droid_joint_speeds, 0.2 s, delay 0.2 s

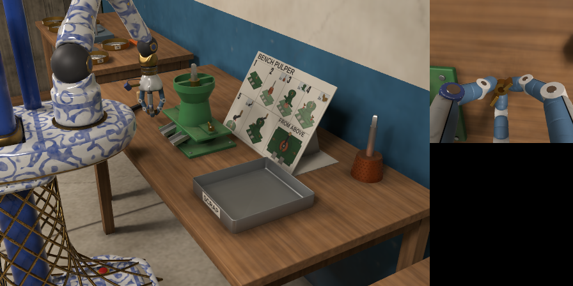R joints -62 46 -21 113 26 30 -44, 355 278 818, -1 -8 -100, 37 92 -8, 13, tips 0 -15 146, 13 9 144, -11 6 146. Torso joints 571. Base. Camera -77 -1374 1564, 34 82 -46, 92 -39 -1

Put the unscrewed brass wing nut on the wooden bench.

[0.02, 0.05, 0.04, -0.02, 0.02, -0.05, -0.01, 1.00, 0.000, 0.000, 0.000, 0.006, -0.004, -0.001, 0.000, 0.000, 0.000, 0.000, 0.000, 0.000, 0.00]
